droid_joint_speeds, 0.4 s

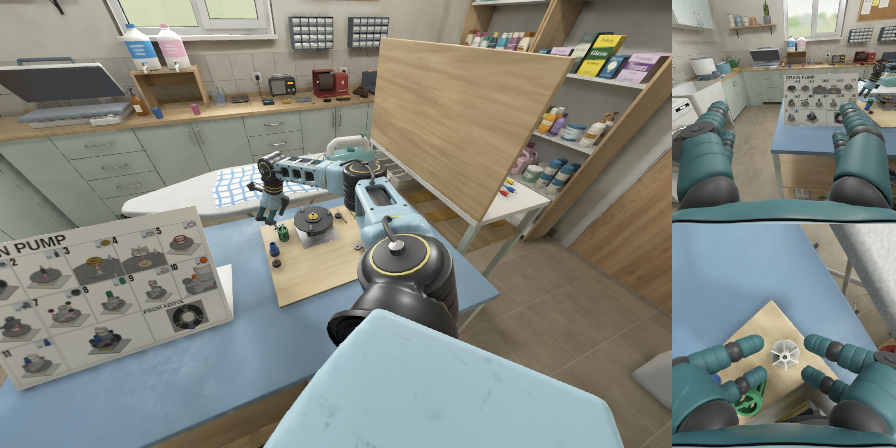R joints 67 66 -73 60 -92 70 -105, 543 -531 896, 21 3 -98, 13 -99 -1, 34, tips 19 -25 110, 19 25 110, -19 25 109, -19 -25 110. L joints -7 28 64 131 109 -84 55, 369 362 1201, 78 -63 -7, -63 -77 -6, 112, tips 19 66 131, 19 -66 131, -19 -66 131, -19 66 131. Torso joints 715. Base. Head -65 42. Camera 88 -76 1422, 31 -67 -67, -91 -42 0

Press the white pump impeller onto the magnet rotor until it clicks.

[-0.02, -0.02, -0.01, -0.04, 0.00, -0.03, -0.03, 0.70, 0.000, 0.000, 0.000, 0.000, 0.000, 0.000, 0.000, 0.000, 0.000, 0.000, 0.000, 0.000, 0.00, 0.00, 0.00, 0.00, 0.00, 0.00, 0.00, 0.00, 0.000, 0.000, 0.000, 0.000, 0.000, 0.000, 0.000, 0.000, 0.000, 0.000, 0.000, 0.000, 0.000, 0.000, 0.000, 0.000, 0.00, 0.00]
